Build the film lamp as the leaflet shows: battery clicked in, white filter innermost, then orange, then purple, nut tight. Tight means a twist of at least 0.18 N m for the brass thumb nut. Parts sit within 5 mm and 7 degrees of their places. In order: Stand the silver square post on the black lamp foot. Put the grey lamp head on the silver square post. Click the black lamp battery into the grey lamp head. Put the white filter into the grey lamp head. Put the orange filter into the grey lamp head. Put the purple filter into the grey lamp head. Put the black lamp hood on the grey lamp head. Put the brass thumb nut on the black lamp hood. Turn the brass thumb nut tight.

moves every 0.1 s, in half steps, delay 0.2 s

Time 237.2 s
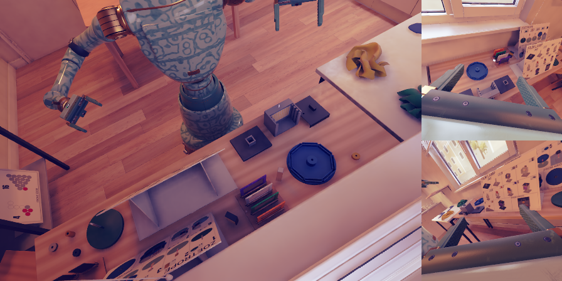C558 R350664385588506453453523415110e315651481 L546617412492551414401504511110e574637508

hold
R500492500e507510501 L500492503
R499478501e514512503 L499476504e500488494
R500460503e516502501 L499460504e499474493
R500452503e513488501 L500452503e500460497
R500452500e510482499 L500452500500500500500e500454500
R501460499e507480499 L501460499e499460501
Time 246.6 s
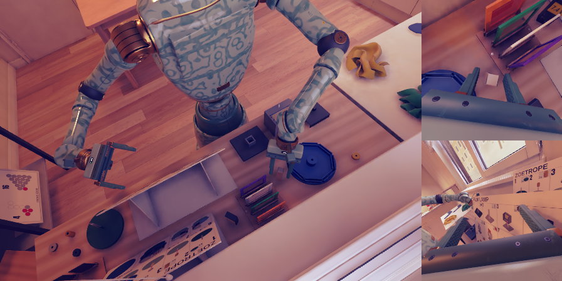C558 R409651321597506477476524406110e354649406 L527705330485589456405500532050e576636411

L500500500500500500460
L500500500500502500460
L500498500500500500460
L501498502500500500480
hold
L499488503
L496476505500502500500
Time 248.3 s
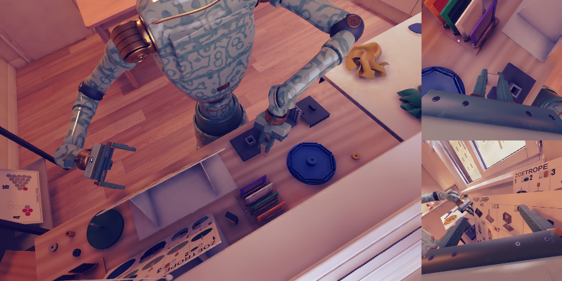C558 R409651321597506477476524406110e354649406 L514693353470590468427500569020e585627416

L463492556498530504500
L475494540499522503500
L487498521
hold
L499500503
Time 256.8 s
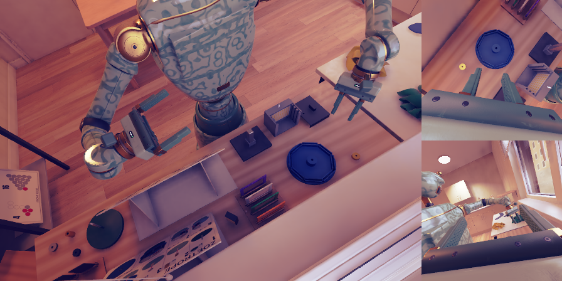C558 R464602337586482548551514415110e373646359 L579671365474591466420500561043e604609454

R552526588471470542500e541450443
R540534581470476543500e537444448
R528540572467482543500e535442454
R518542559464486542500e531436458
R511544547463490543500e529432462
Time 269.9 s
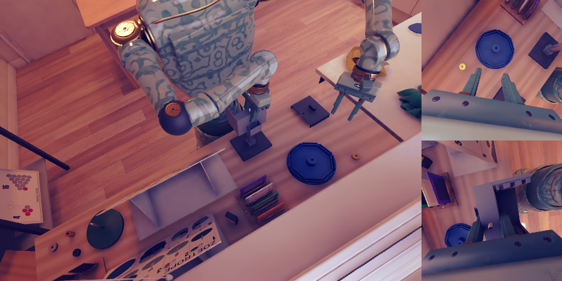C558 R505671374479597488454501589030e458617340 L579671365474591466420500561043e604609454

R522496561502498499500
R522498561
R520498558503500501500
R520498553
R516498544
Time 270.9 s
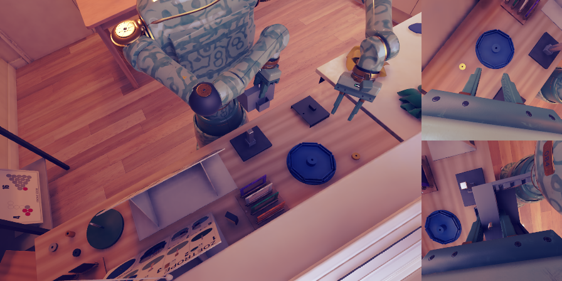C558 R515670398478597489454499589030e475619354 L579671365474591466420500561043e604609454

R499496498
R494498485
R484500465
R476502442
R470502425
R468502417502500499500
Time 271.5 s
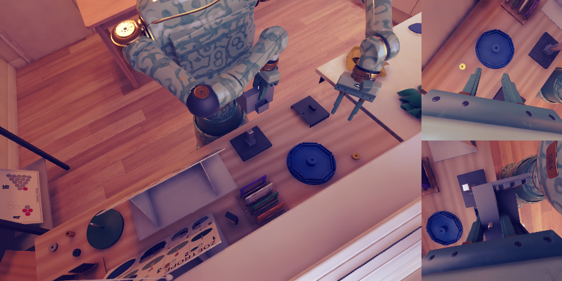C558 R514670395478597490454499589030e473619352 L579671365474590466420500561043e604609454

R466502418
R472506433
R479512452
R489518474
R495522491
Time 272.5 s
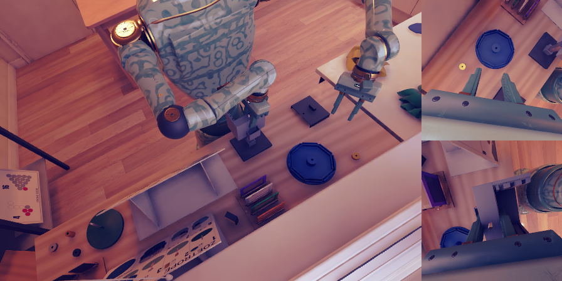C558 R504679371479597490454499589030e454622339 L579671365474591466420500561043e604609454

R499512503
hold
R498502501
hold
hold
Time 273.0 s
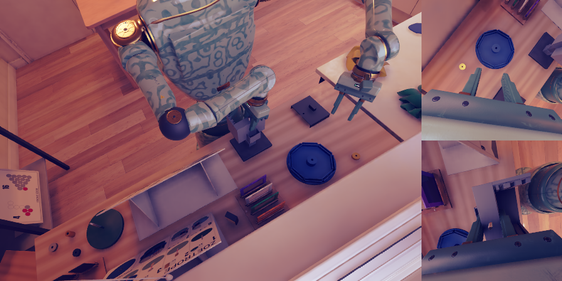C558 R504683372479597490454499589030e454624339 L579671365474591466420500561043e604609454

R497504502503500501522
hold
hold
hold
R500496500
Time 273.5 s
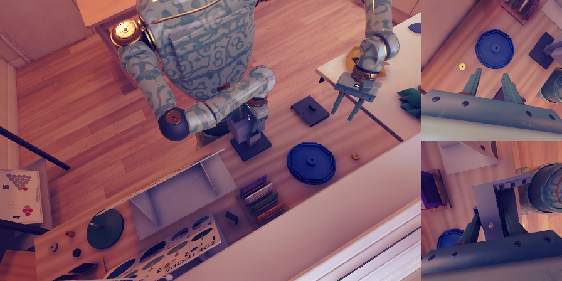C558 R504683372479597491454499589052e454625339 L579671365474591466420500561043e604609454

R501488502
R505476504
R507462505
R510452506e513476502
R511442503500498500500
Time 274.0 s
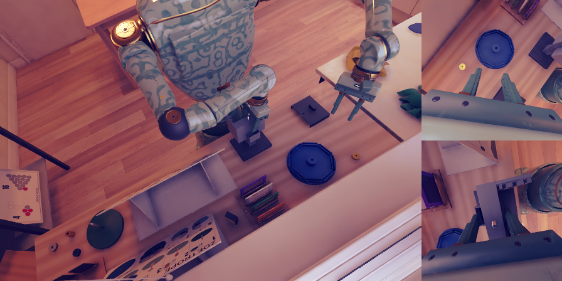C558 R504681372479597491454498589052e454623339 L579671365474591466420500561043e604609454

R512438500501492502500
R507444491504482502500
R501450481507470500500
R493462469510456501500
R487470459511446503500
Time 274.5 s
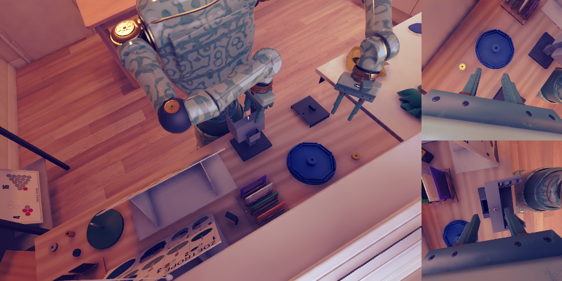C558 R507667372479597491448497585052e457614339 L579671365474591466420499561043e604609454

R486474453514438504500
R485476451514434504500
R484476449514434504500
R484476449514434504500
R482476450513434502500
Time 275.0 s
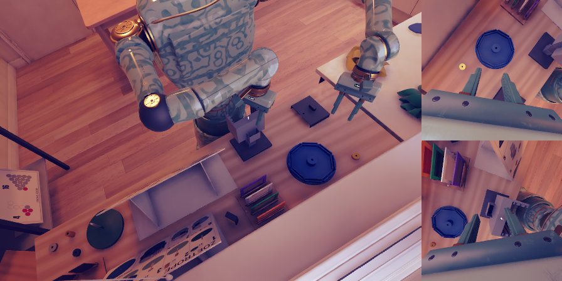C558 R504659361482598492414489549052e449603334 L579671365474591466420499561043e604609454

R484476449513432502500
R484478449513432502500
R484476449510432501500
R484478449510432501500
R484480449510432501500e465482495
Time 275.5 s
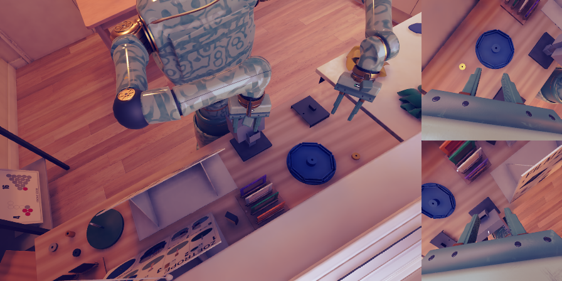C558 R500653347486599494402485488052e438594331 L579671365474591466420500561043e604609454

R484490449510434501500
R482504450509432499500
R483520452509432499500
R482534450509432499500
R484546449507432500500
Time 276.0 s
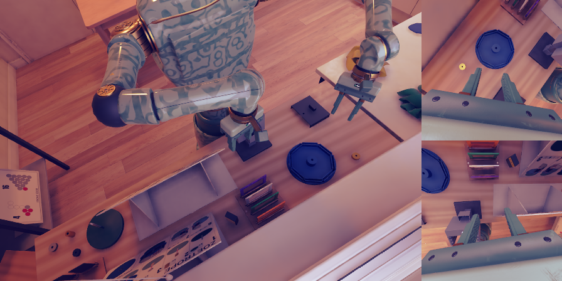C558 R496650334489599495427489432052e430590330 L579671365474591466420500561043e604609454

R484554449507432500500
R485556451506432499500
R483556452506432499500
R482556450505432497500
R484556449505432497500
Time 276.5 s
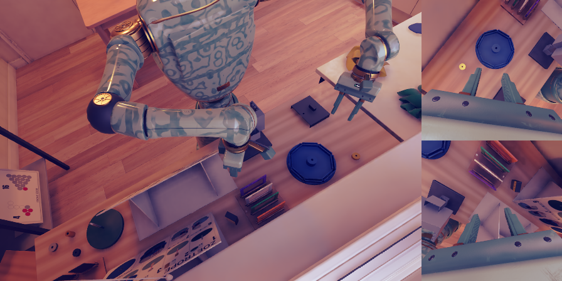C558 R492662320493600497481496402052e425595329 L579671365474591466420500561043e604609454

R484556449505430497500
R483556452503432498500
R482556450503432498500
R483554452503434498500
R485550455502438496500
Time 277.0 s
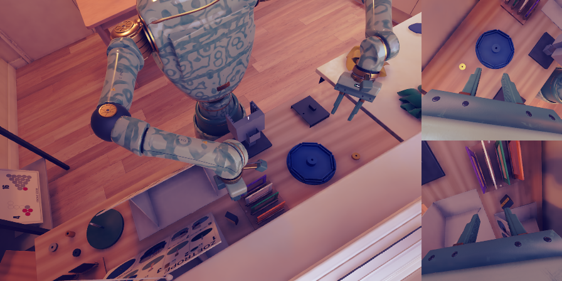C558 R487677307496600499543500410052e423602328 L579671365474591466420500561043e604609454

R488544460502446496500
R491534468501458497500
R493524481499470498500
R497510490499484498500
R499502498500494500500
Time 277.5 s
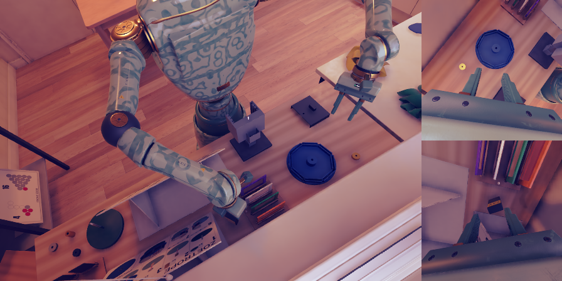C558 R483690296499600501582501442052e424609329 L579671365474591466420500561043e604609454

hold
hold
hold
hold
R498498501
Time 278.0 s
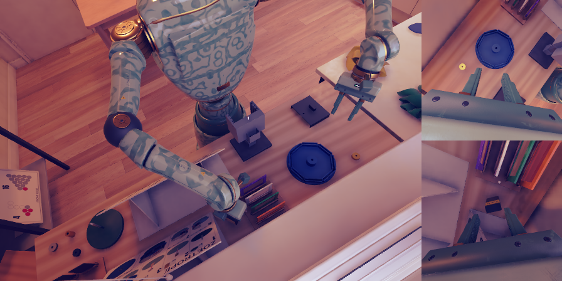C558 R483692295500600500586500449052e425610329 L579671365474591466420500561043e604609454

hold
R498498501
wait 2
R501510502500500500508
R503524501
R504536500500498500500
R506542499
R503544501497498499500
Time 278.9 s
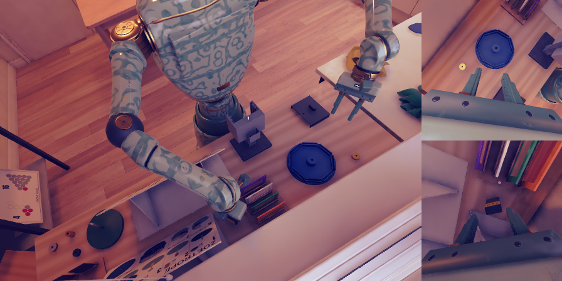C558 R483695295500600500586500449060e426612329 L579671365474591466420500561043e604609454

R501538502
R500528500
R500520500500500500500
R500510500
hold
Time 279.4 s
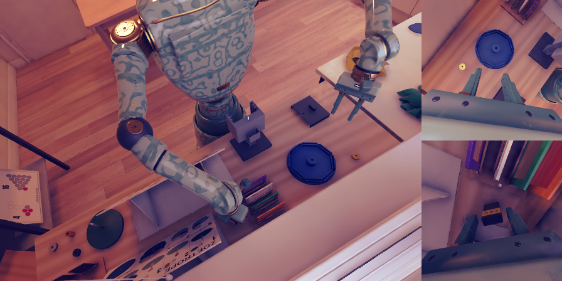C558 R484705294500600500586500450060e429618330 L579671365474591466420500561043e604609454

hold
R498500501500500500460
R498500501500500500460
R501500502500500500460
hold
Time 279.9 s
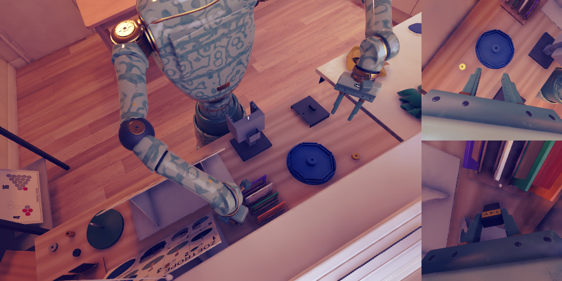C558 R484706294500600500586500450040e429619330 L579671365474591466420500561043e604609454

R501496502
R498488501
R499474503500502500500
R503456512500510500500
R508442521500518500500
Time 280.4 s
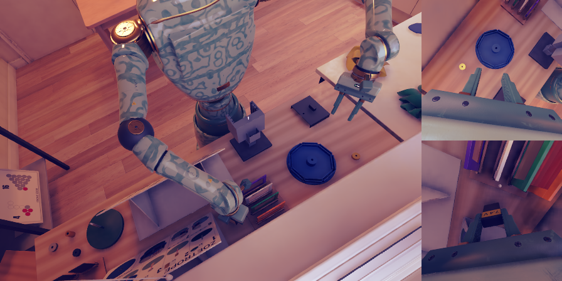C558 R484704295500600500586500450039e429619330 L579671365474591467420499561043e604609454

R510430533500530500500
R514420543502540499500
R517416553502546499500
R520416558502550499500
R522418561500554500500
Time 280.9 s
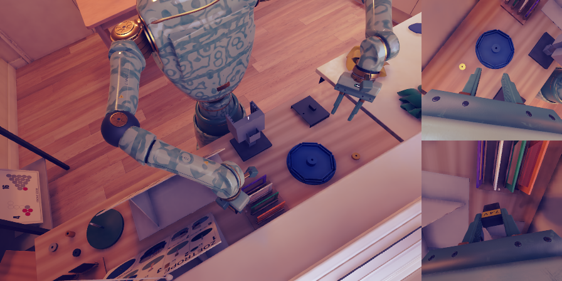C558 R487687302500600500571500430039e424609329 L579671365474591466420499561043e604609454

R521422564500556500500
R523436567502558499500
R524454569503560501500
R526474573503564501500
R525492574500564500500
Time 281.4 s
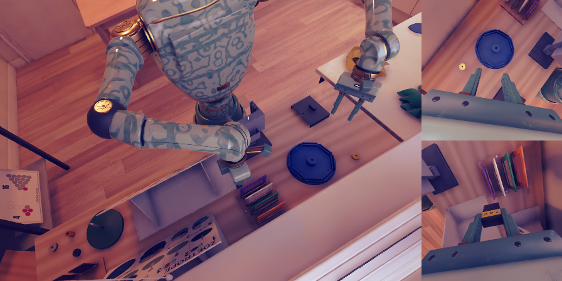C558 R493668319500600500528500404039e422598329 L579671365474591466420499561043e604609454

R527502577500568500500
R526508575500568500500
R527510577500568500500
R527510577500568500500
R527510577502568499500
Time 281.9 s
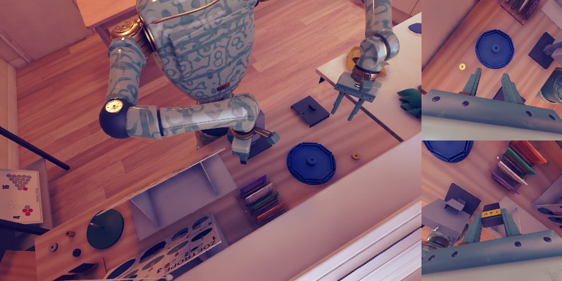C558 R500667338499600500468500405039e429600329 L579671365474591466420500561043e604609454

R526510575502566499500
R522508568500560500500
R518506559500552500500
R516506546500542500500e527528510
R510504533500530500500
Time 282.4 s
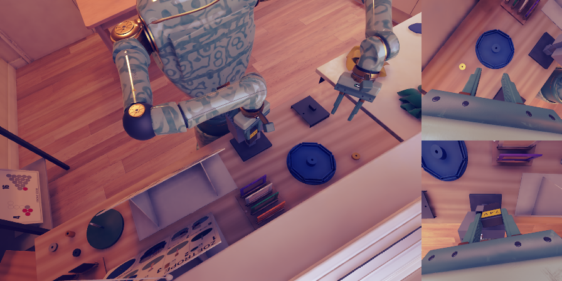C558 R507670357499600501421500438039e439606331 L579671365474591466420500561043e604609454

R504502519500516500500
hold
hold
hold
R497500506499500498500
R495500512496500498500
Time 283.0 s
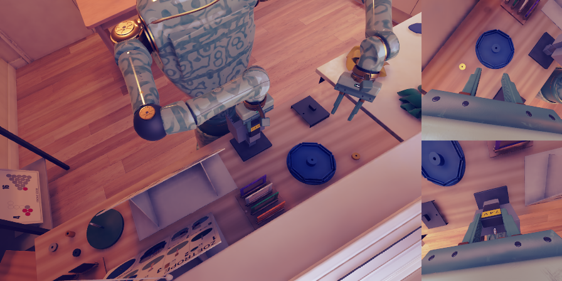C558 R509671363499600501411500454039e444611333 L579671365474591466420500561043e604609454

R494502517494500497500
R494504517494498497500
R495510515
R496514509
R498516504
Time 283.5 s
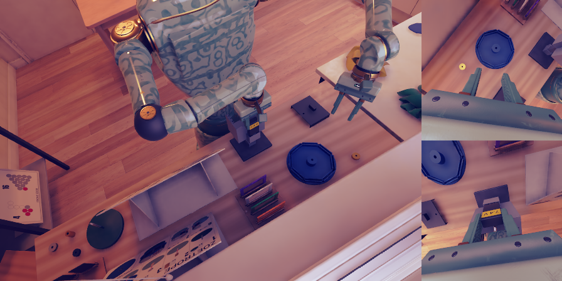C558 R508672366502600497411500454039e444611333 L579671365474591466420500561043e604609454

R500518500
R500520500
R500522500
R500524500
R499528498
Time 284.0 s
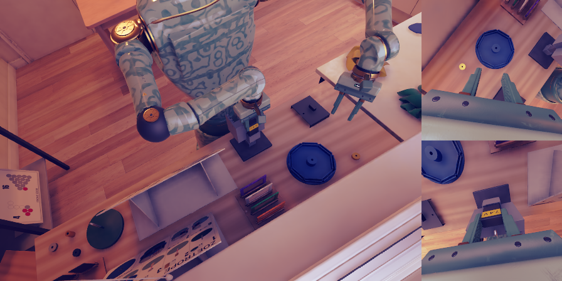C558 R508677367502600497411500454039e444614333 L579671365474591466420500561043e604609454

R499528498
R497530499
R498528501
R498520501
R498512501
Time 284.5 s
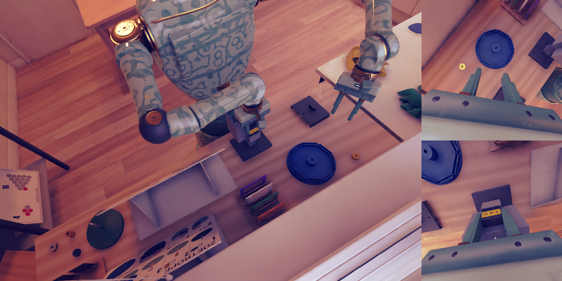C558 R508682366502600497411500454039e444618334 L579671365474591466420500561043e604609454

R498508501
R498502501
R498498501
R498496501499500498500
hold
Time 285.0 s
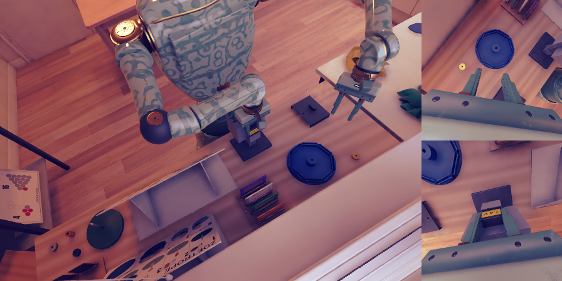C558 R508683366501600497411500454039e444618334 L579671365474591467420499561043e604609454

R498498501
hold
R498498501500500500519
hold
hold
hold
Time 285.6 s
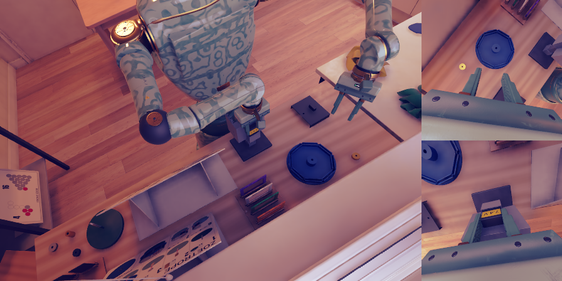C558 R508683366502600497411500454051e444618334 L579671365474591466420500561043e604609454

R500498500
R500490500
R498478501
R499466498500498500500
R500460496500494500500
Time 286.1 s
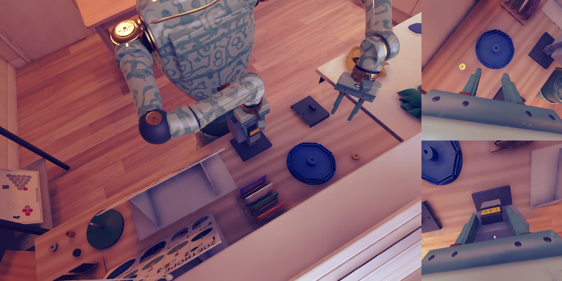C558 R508681366502600497411500454058e444617334 L579671365474591466420500561043e604609454

R500464484502484499500
R498472469502472499500
R497488451502460496500
R499504438501448495500
R498514429502442492500
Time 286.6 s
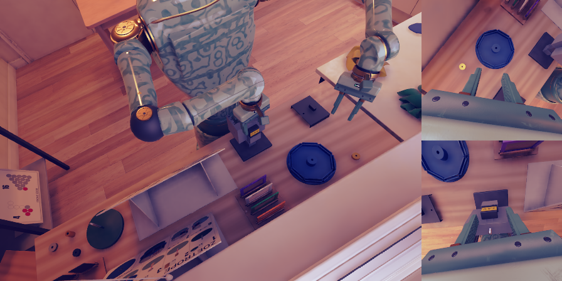C558 R508673361504600498420502440058e441611332 L579671365474591466420500561043e604609454

R497520423502436492500
R498522422499434491500
R497522420498434489500
R498522422498434489500
R498522422498436489500
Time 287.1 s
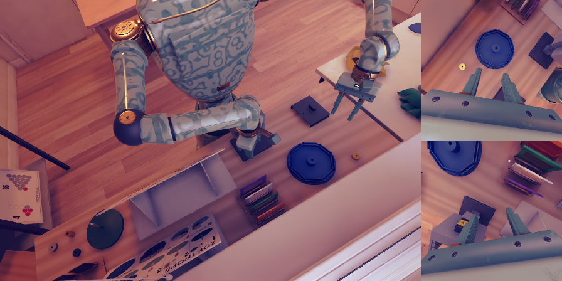C558 R507677342511599503464507407058e432610329 L579671365474591466420500561043e604609454

R498522422496436489500
R497522423495436487500
R498520429495442487500
R498516441494450490500
R499510454495462491500
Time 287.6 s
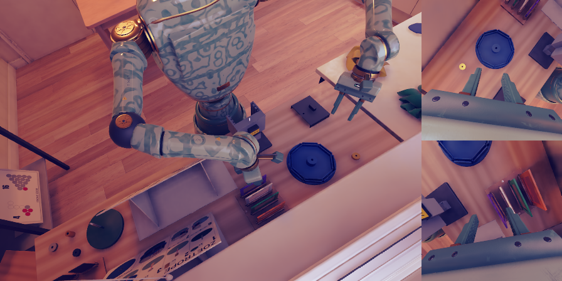C558 R506683321518598509522505403058e428612329 L579671365474591466420500561043e604609454

R500508468496472493500
R500504484
R500502496499496498500
hold
hold
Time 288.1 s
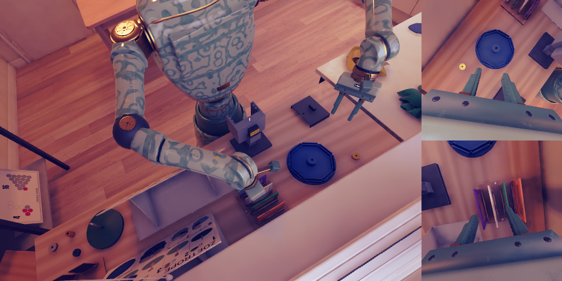C558 R506686312521597512546500411058e429614329 L579671365474591466420500561043e604609454

R505510501497500499466
R511522503
R512534505
R512538505
R510534506
R507524505
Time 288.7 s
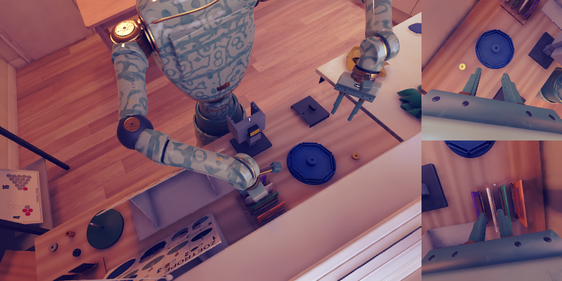C558 R508690312522597511547499412024e431617330 L579671365474591466420500561043e604609454

hold
R500502500
hold
hold
R501500502500502500476
hold
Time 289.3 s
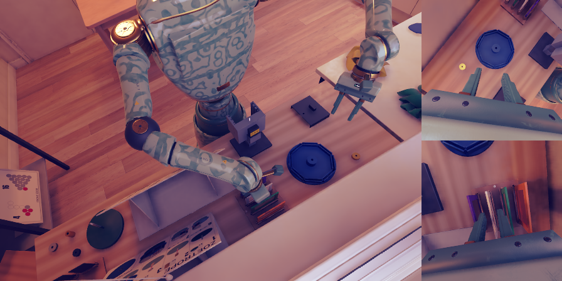C558 R510696313522597511546499411024e433620331 L579671365474591466420500561043e604609454

hold
R498498501
hold
R498488501
R500474500
R500458500
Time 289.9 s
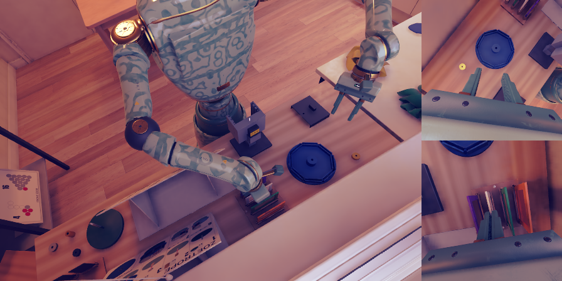C558 R510696313522597510546499411003e433620331 L579671365474591466420500561043e604609454

R499446503
R498434508
R497422515
R496414525
R496412533
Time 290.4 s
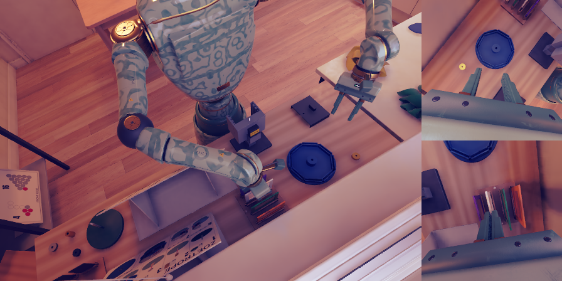C558 R510685314522597510546499411003e431613330 L579671365474591466420499561043e604609454

R495408540
R496406544
R495406547
R493408548
R495418554
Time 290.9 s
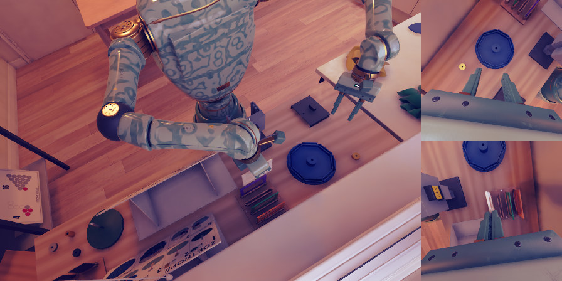C558 R509661322522597510546499411003e426600329 L579671365474591466420499561043e604609454

R494430561
R492448574
R491466584
R488482595
R488492602
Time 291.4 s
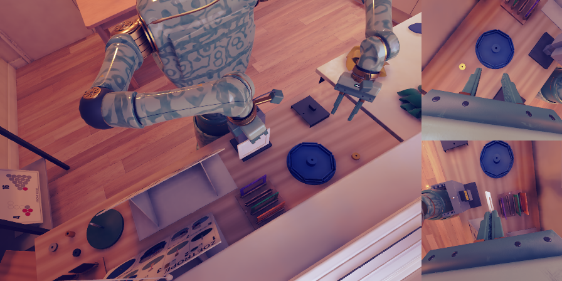C558 R507641338522597510546499411003e423589330 L579671365474591466420499561043e604609454

R487500605
R489502604503500501500
R489510597
R491520584
R493532562
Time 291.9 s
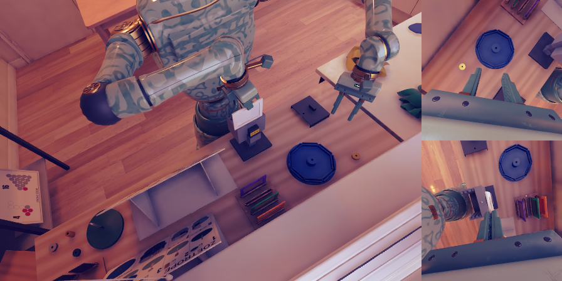C558 R505640363521597510546499411003e426587330 L579671365474591466420499561043e604609454

R493536543
R496536525
R498532513
R498520504
hold
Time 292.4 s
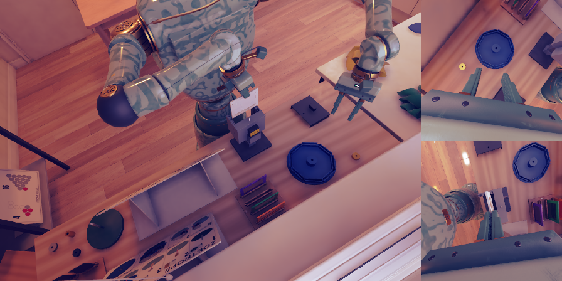C558 R503647378521597510546500411003e433591331 L579671365474591466420500561043e604609454

R500500500
hold
hold
R499502498500498500500
R499508498
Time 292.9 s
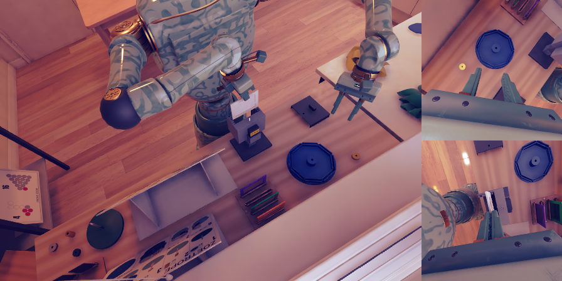C558 R503650379521597510546500411003e433593330 L579671365474591466420500561043e604609454

R499514498
R498518501
R498522501
R498526501
R500534500499498498500
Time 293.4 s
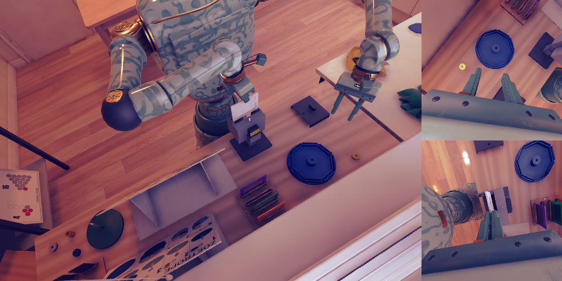C558 R503653378521597511546500411003e433594330 L579671365474591466420500561043e604609454

R498542501
R498550501
R498554501
R500548500
R499540503
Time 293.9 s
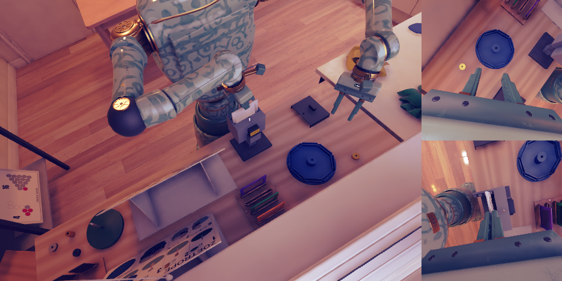C558 R503663378521597510547499412003e434600330 L579671365474591466420500561043e604609454

R499526503
R498514501
hold
hold
hold
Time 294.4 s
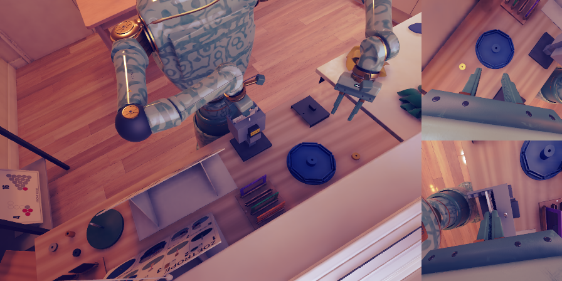C558 R503673378521597510547499412003e435606330 L579671365474591466420500561043e604609454

R501500502500500500510
hold
hold
hold
R497494499
R499482498
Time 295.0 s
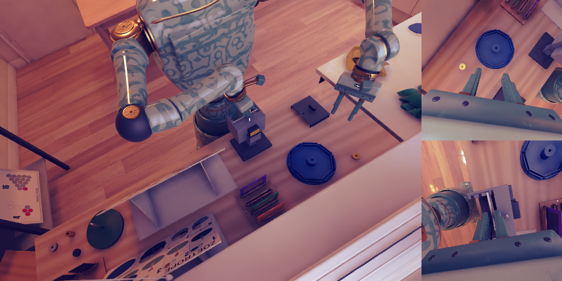C558 R504673378521597510547499412013e435606330 L579671365474591466420500561043e604609454

R501472490
R506466475499500498500
R510470454496500498500
R513476432495502499500
R516486416494500497500
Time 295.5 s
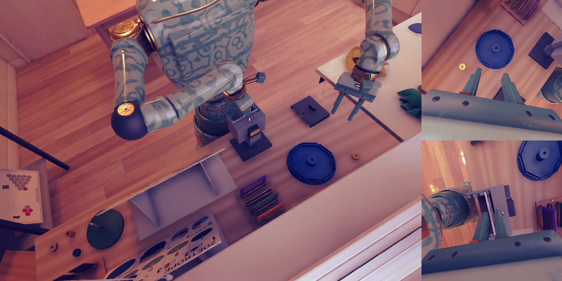C558 R504668376522597510547499412013e433603330 L579671365474591466420500561043e604609454

R519500403493500495500
R519514398493500495500
R519526398491502496500
R519532398490500494500
R520534396490500494500
